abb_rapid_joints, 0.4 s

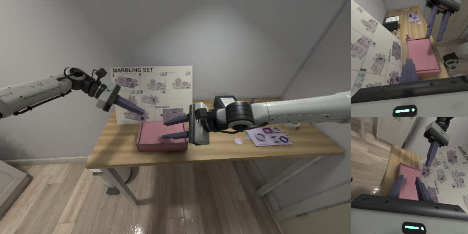R joints 101 46 -114 120 -115 18 -3, 473 6 133, 36 75 -56, 90 -13 41, 43. L joints 89 39 -95 63 -39 67 -78, 588 120 137, 1 -77 -64, -100 -1 0, 0. Torso joints 263. Base. Head -4 42. Camera 153 -6 488, 74 -5 -67, -7 -100 0
T_ROB_R: MoveAbsJ [100.7,46.3,-114.3,120.1,-114.8,17.7,-2.7], vmax, fine, tool0;
T_ROB_R: g_MoveTo 42.8;
T_ROB_L: MoveAbsJ [89.1,39.1,-95.4,63.1,-39.1,67.4,-78.1], vmax, fine, tool0;
T_ROB_L: g_MoveTo 0.0;
Set_torso [262.6];
Set_base [0.0,0.0,0.0];
Set_head [-4.0,42.1];

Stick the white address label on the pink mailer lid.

T_ROB_R: MoveAbsJ [101.7,47.9,-115.4,120.5,-115.1,18.6,-3.8], vmax, fine, tool0;
T_ROB_R: g_MoveTo 39.8;
T_ROB_L: MoveAbsJ [90.2,41.0,-97.2,67.5,-39.5,63.2,-74.5], vmax, fine, tool0;
T_ROB_L: g_MoveTo 0.3;
Set_torso [265.9];
Set_head [-4.1,42.0];
